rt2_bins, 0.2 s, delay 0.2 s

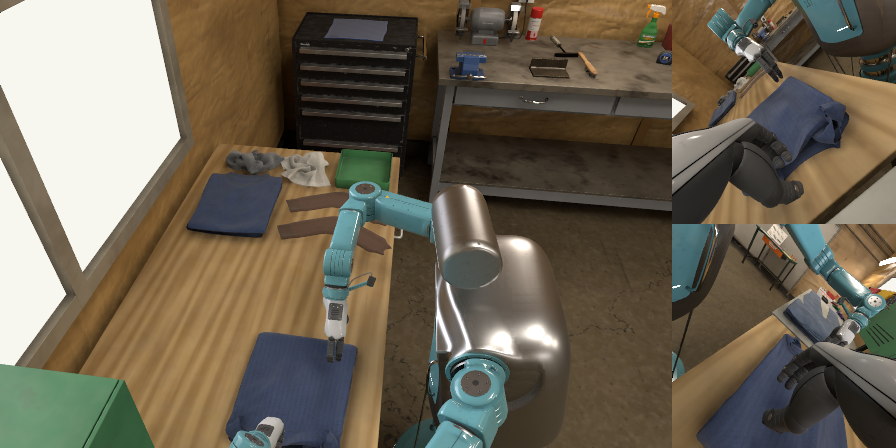R 396 15 906, 0 1 -100, 1 100 1, 42, tips 15 18 125, 21 75 126, 4 75 125. L 498 294 882, 0 0 -100, 0 100 0, 30, tips 15 -24 124, 21 -69 126, 4 -70 126. Base. Camera 296 808 1979, 10 -76 -64, -99 -14 1

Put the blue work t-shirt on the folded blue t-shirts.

0 129 125 128 127 119 128 147 128 129 128 128 128 128 128 128 128 133 106 132 128 115 128 168 128 129 127 128 127 128 128 127 128 128 128 128
